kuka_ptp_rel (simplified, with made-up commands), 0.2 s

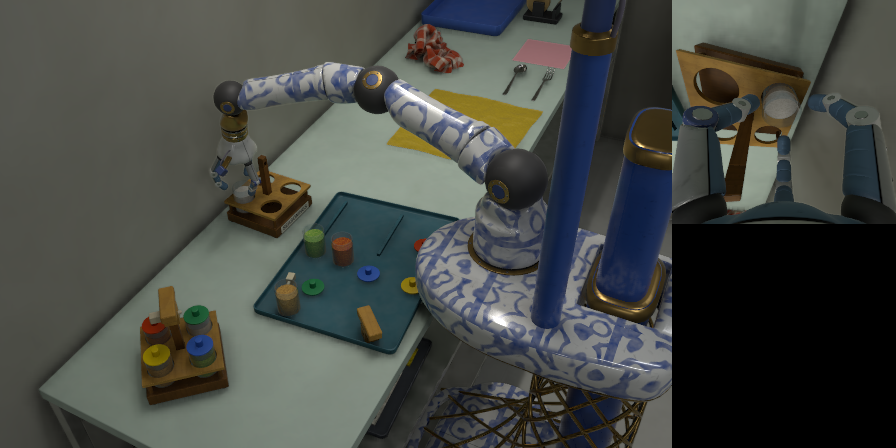R joints -162 -73 -122 48 -63 74 41, 724 -2 929, 13 -8 -99, 94 -29 15, 63, tips 0 -40 146, 34 20 146, -34 20 146. Torso joints 576. Base. Camera -220 1063 1927, 42 -65 -63, -87 -49 -7

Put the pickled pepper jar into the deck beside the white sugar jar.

PTP_REL {A1 -1.34, A2 1.79, A3 -0.72, A4 2.35, A5 -0.79, A6 0.48, A7 4.16}
GRIP(63.6)
